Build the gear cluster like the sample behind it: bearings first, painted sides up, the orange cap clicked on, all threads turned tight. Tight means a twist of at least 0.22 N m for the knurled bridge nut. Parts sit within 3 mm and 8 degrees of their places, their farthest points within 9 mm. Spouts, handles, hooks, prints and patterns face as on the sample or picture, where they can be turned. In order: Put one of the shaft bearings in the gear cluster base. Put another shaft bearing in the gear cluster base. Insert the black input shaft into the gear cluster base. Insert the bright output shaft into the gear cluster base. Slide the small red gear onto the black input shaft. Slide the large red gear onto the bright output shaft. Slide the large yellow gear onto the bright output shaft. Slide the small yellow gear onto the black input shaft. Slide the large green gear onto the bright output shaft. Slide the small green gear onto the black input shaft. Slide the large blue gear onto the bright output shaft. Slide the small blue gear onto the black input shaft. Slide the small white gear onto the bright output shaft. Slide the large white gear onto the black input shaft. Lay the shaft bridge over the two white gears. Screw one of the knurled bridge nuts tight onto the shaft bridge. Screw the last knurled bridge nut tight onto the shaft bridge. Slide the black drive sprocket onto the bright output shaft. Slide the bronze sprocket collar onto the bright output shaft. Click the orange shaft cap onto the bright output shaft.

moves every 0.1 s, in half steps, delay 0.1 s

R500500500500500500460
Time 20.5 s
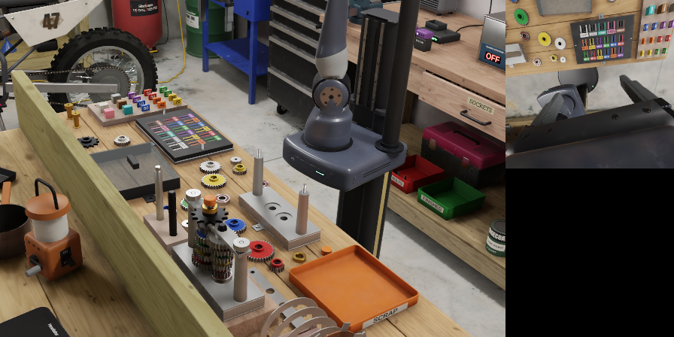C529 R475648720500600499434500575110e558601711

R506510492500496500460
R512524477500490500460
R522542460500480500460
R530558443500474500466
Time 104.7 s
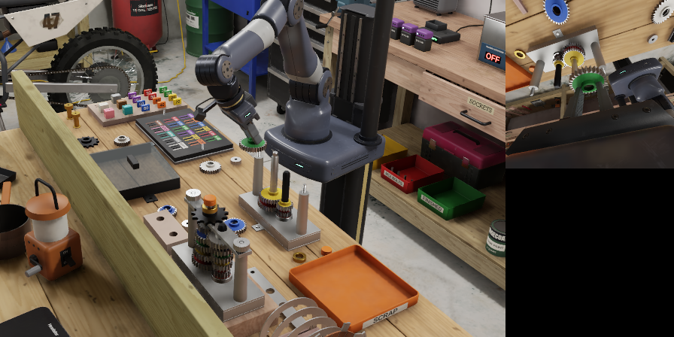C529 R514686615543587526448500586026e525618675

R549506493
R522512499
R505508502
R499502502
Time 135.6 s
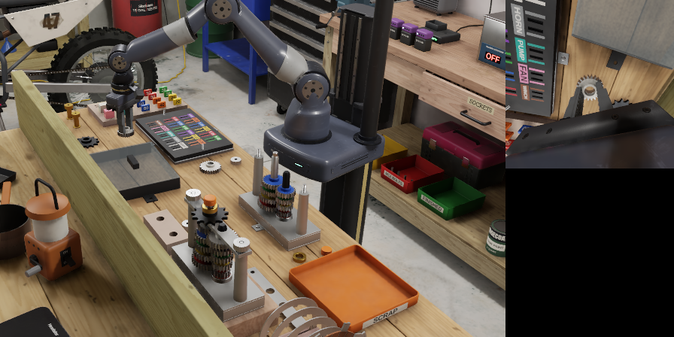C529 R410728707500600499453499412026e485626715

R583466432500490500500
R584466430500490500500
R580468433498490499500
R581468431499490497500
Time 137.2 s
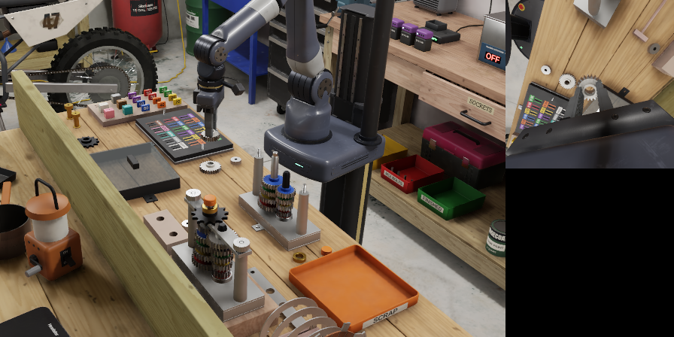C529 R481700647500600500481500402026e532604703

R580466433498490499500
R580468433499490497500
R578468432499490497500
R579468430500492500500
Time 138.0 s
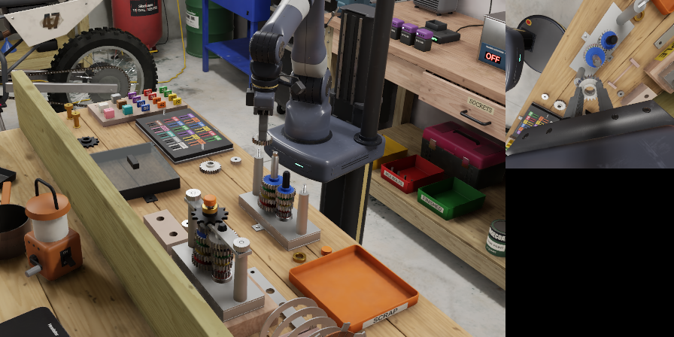C529 R515687617500600499496499400026e540605694

R524510480
R506508496
R499504502
hold
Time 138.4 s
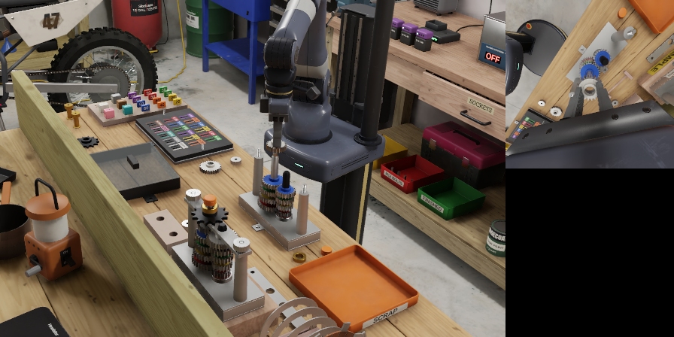C529 R520689613501600499497499400026e540606692

hold
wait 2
R498498504
R496498505
hold
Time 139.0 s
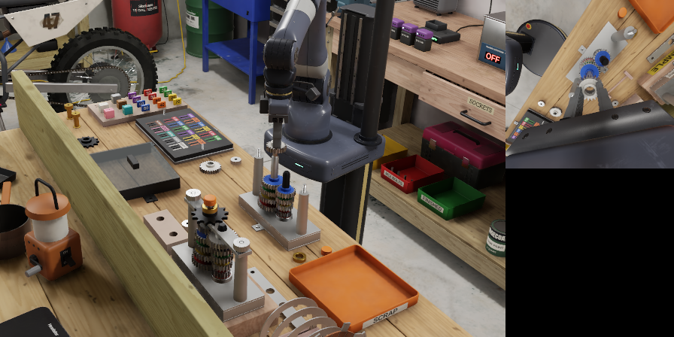C529 R520690613501600499497499400026e540606692

hold
hold
R499510502
R499524502
R500536504
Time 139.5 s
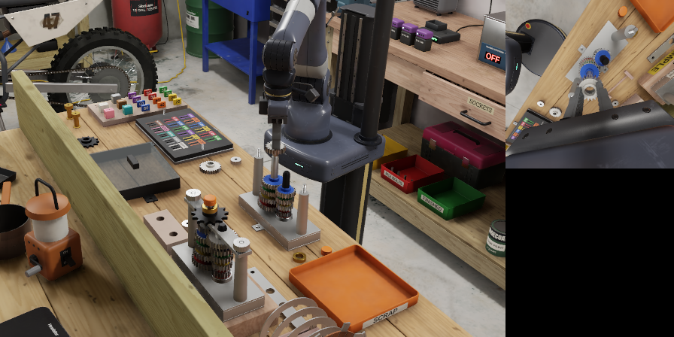C529 R519693613501600499497499400026e540607691

R500544504
R499558502
R499566502
R499556502
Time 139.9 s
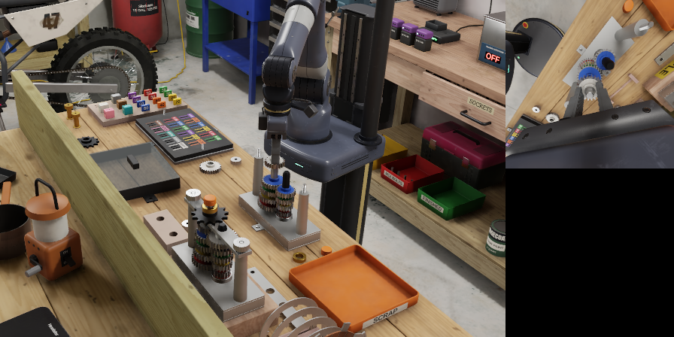C529 R519705613501600500497500400026e538608687

R499536502499500502510
R498516504499500502508
hold
R501498503
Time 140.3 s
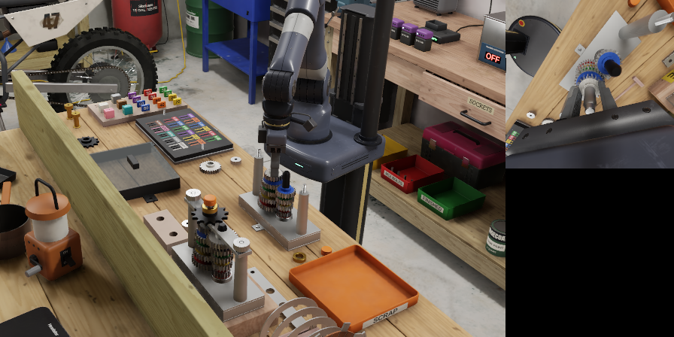C529 R519710614501600499497499400034e538609685

hold
hold
R499500502
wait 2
R499474502
R498448504
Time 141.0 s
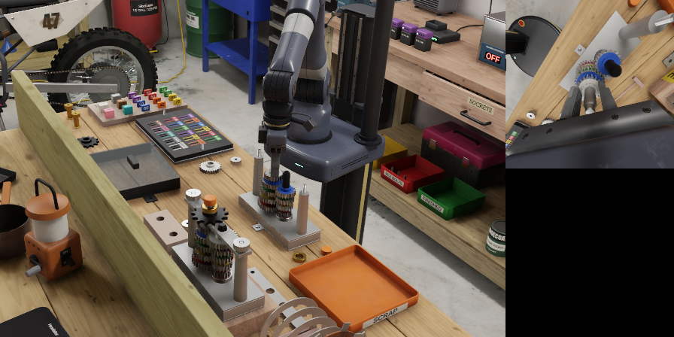C529 R519709614501600499497499400034e538609685

R497420507
R491408516500498500505
R471424540
R454456565500496500500
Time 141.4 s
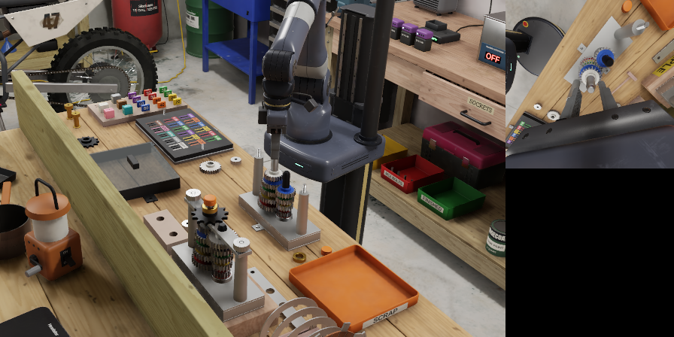C529 R518692616501600499498499400039e540605695

R445502579501494498500
R444536582500494500500
R445552579502496501500
R443556580502496501500
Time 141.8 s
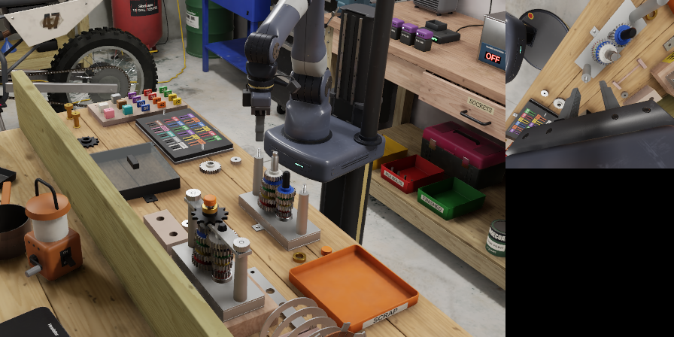C529 R506695632501600499502499400039e539603703

R444556578500494500500
R446552577499494502500
R446554577501496503500
R446554577502496501500
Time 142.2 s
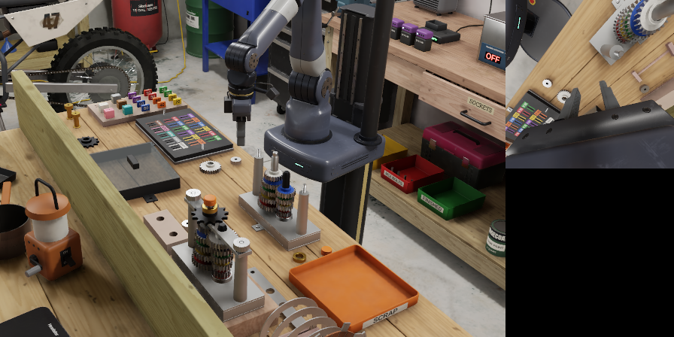C529 R494707649501600499505499400039e535603706

R446554577500494500500
R444554576500494500500
R444556576502496501500
R448556573501496503500
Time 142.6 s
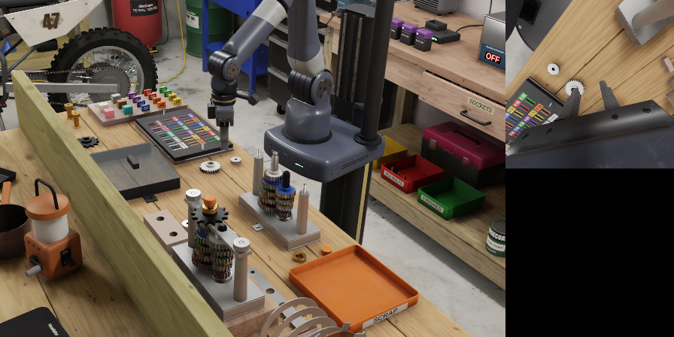C529 R482719665501600499509499400039e528604706

R462556555501496503500
R476554535
R489538515
R496518505
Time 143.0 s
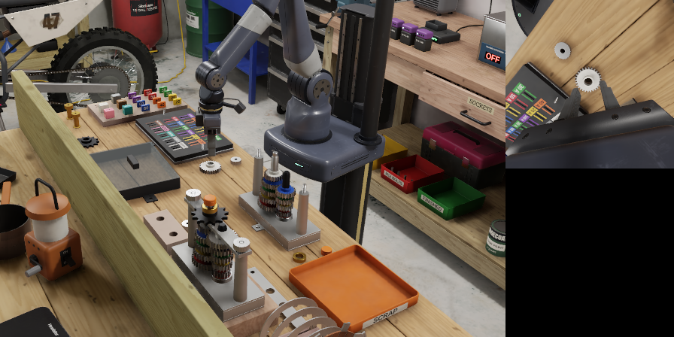C529 R474731676500600499511499401039e519607704

hold
hold
hold
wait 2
R503500499
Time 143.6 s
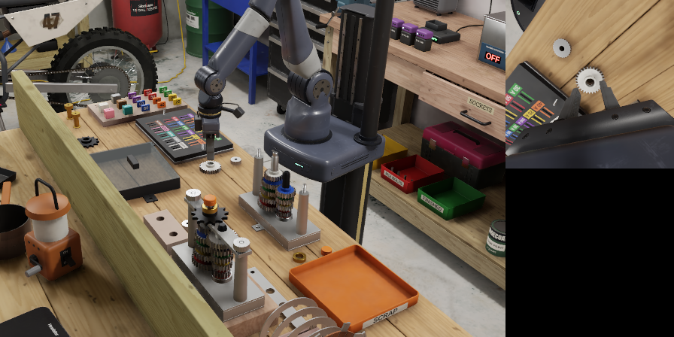C529 R474732676500600500511500401039e518608704

hold
hold
hold
R500516500
R500532500
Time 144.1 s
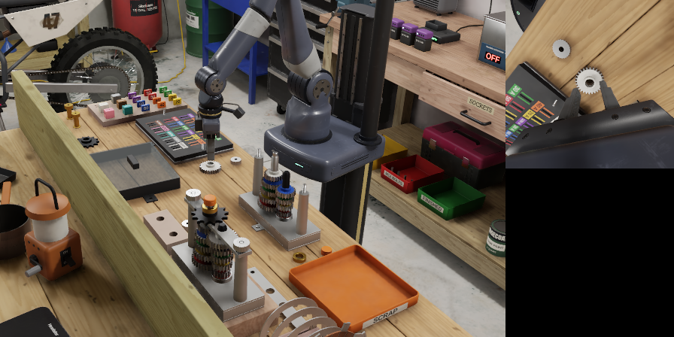C529 R474734675500600500511500401039e518608703

R499538502
R501532503
R502518501
hold
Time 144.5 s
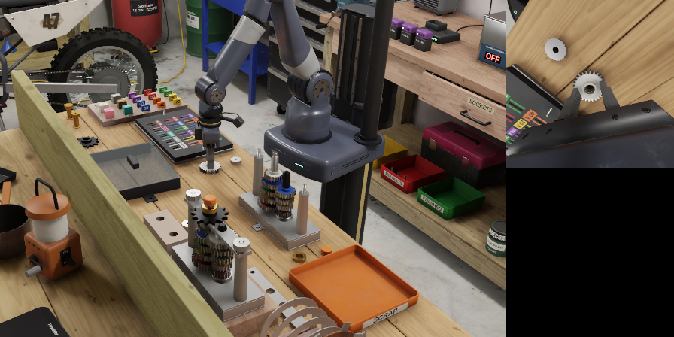C529 R474740675500600500511500401039e513611700

hold
R499500502500500500461
hold
hold
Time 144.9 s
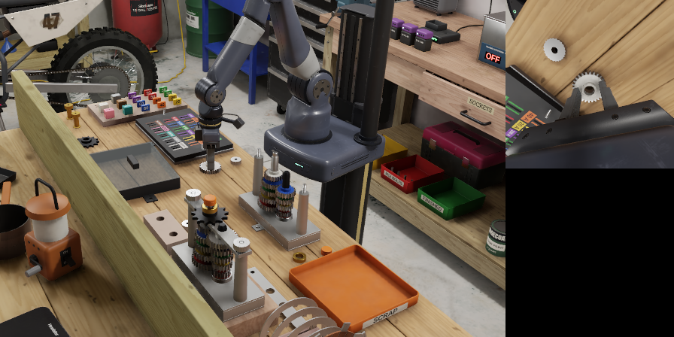C529 R474741675500600500511500401027e512611700

R502498501
hold
hold
hold
R499476502
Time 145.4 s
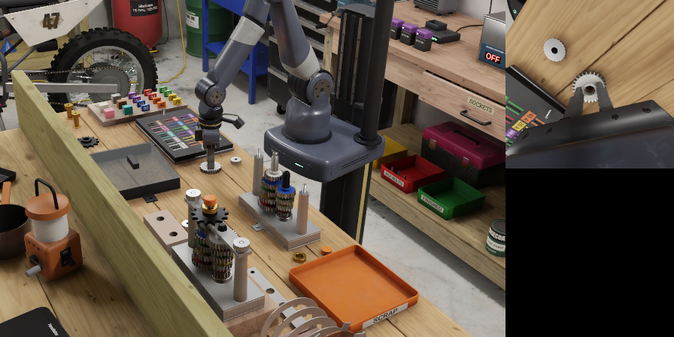C529 R474741675500600500511500401026e513611700

R500450500
R503424499
R505404494500498500500
R513398480
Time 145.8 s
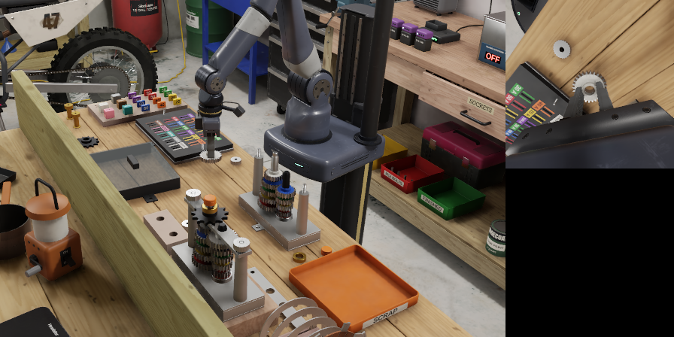C529 R475725675500600500512500401026e523605706

R526406466500498500500
R535420450500496500500
R544432436498494499500
R551448429499494497500
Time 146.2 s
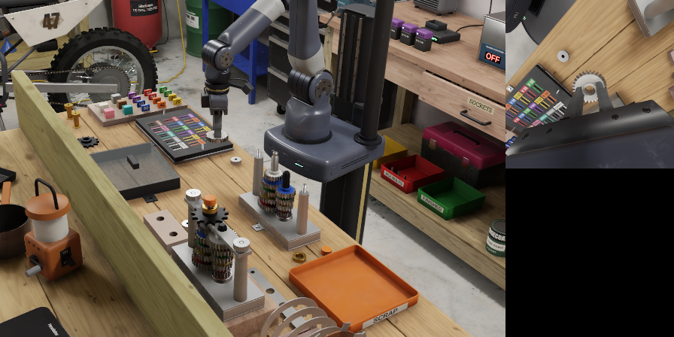C529 R482708664500600500515500401026e535602711

R555458421501494498500
R556462418500494500500
R555464420498494499500
R557464420498494499500
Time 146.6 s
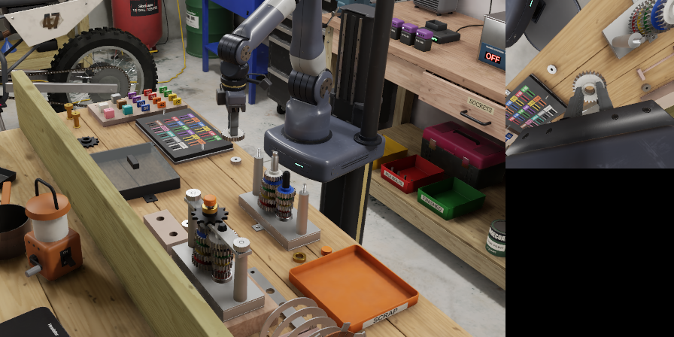C529 R496698645500600500520500402026e538602708

R558464419498494499500
R556464418500494500500
R556464418500494500500
R556464418498494499500
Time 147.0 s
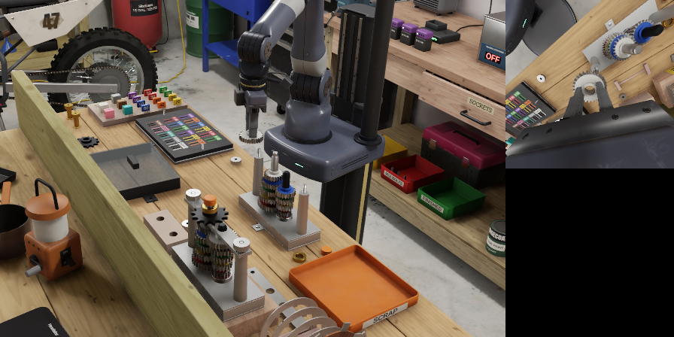C529 R507691629500600500524500403026e539603701

R556464422498494499500
R558464419498494499500
R556472418500494500500
R550504426500494500500
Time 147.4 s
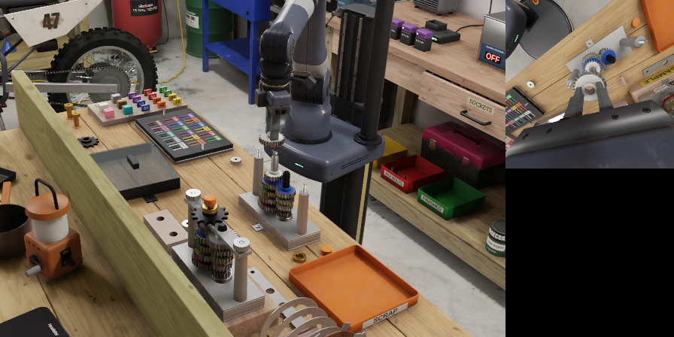C529 R520684611500600500528500404026e540607691

R543536438498494499500
R527554464
R510556487
R502538501
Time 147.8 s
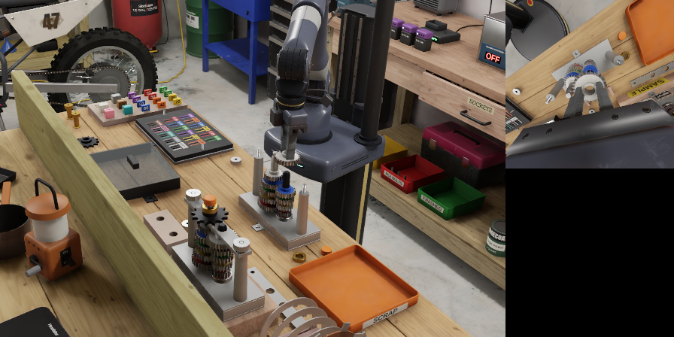C529 R526694602500600500531500405026e541611681

R499516502
R499504502
hold
hold
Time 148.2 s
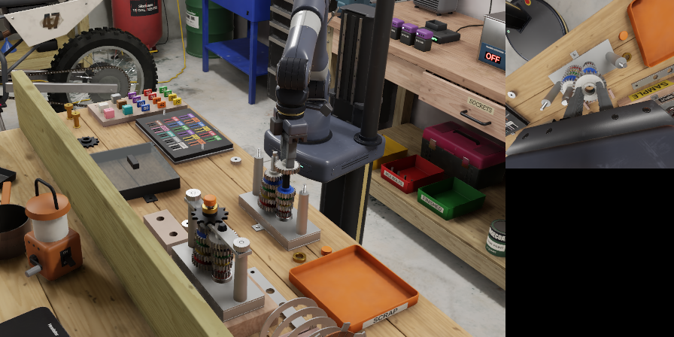C529 R526697602500600500531500405026e540611681

hold
hold
R498496504
R498496505
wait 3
R501510503
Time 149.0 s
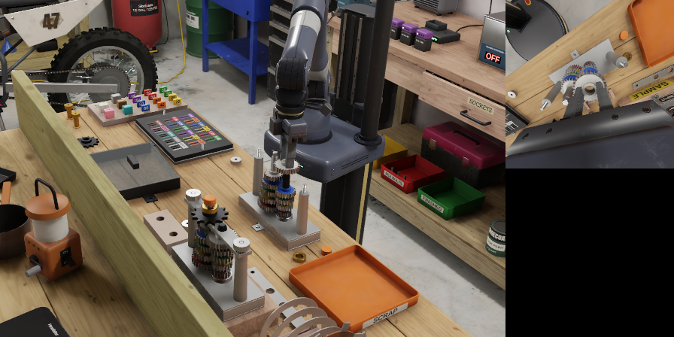C529 R526697602500600500531500405026e540611681

R501526503
R501538503
R498544504
R498542504
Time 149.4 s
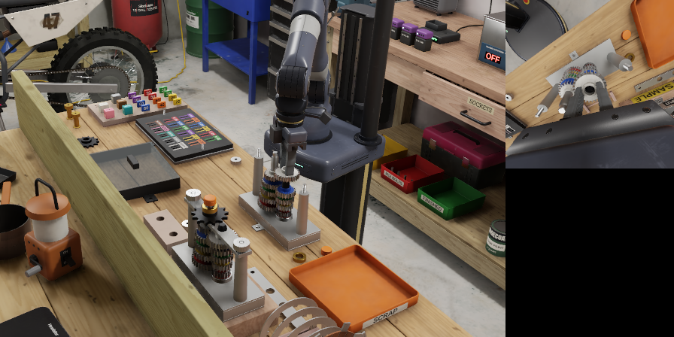C529 R526705602500600500531500405026e540612678

R498532504500500500510
R499518502500500500508
hold
hold
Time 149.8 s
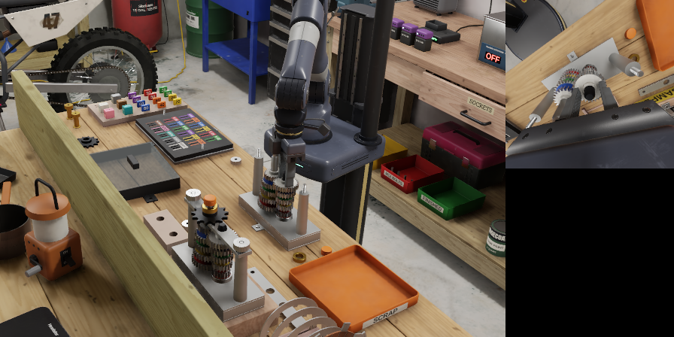C529 R526710602500600500531500405034e540613676

hold
hold
R500478504
R500456504
R499434502
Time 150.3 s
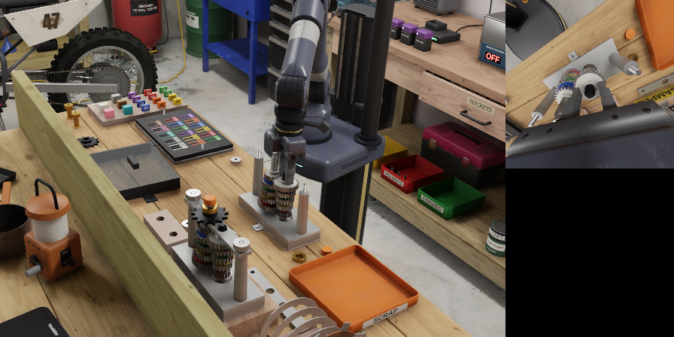C529 R526705602500600500531500405034e540612678

R499422502
R499432502
R499454502
R499476502
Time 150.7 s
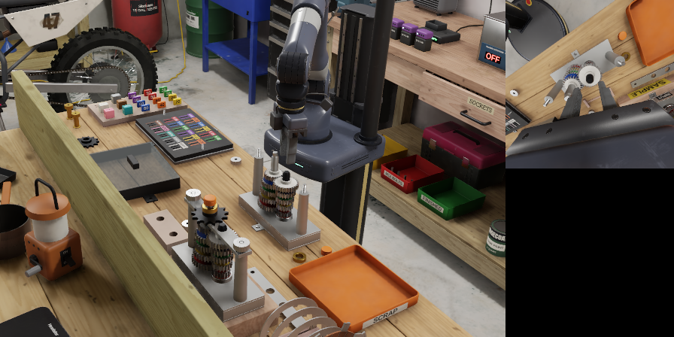C529 R526691602500600500531500405034e541610682

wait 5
R501500503
hold
R499500502
hold
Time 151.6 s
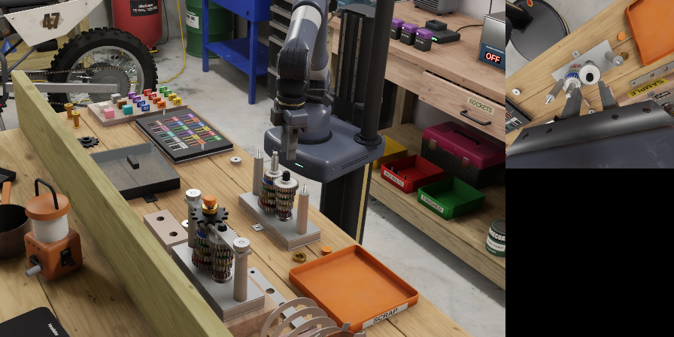C529 R526691602500600500531500405034e541610682

hold
B500501500
B501508500
B504520500
B507534500
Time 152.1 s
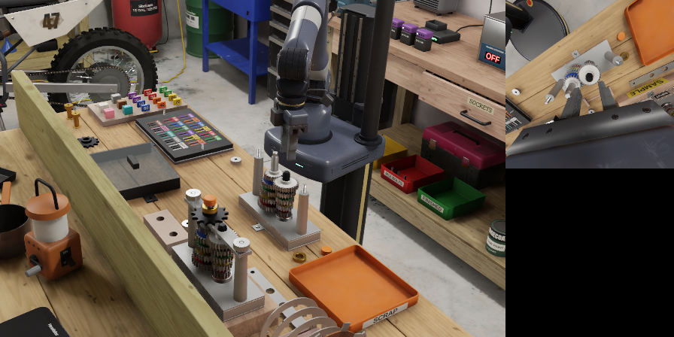C529 R527691601500600499531499405034e543610679

B509546500
B510554500
B510558500
B510558500
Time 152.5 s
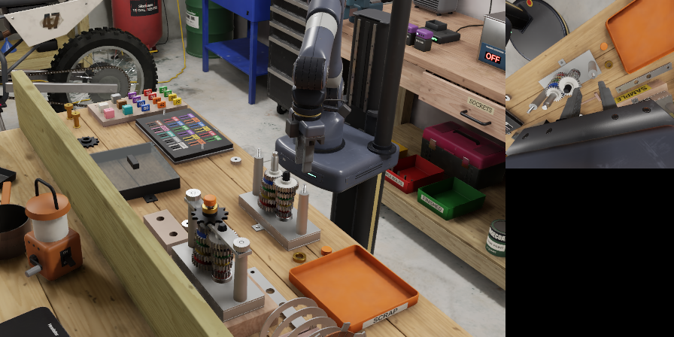C529 R538691582500600500531500405034e555610659

B510554499
B509547499
B507535500
B504522500
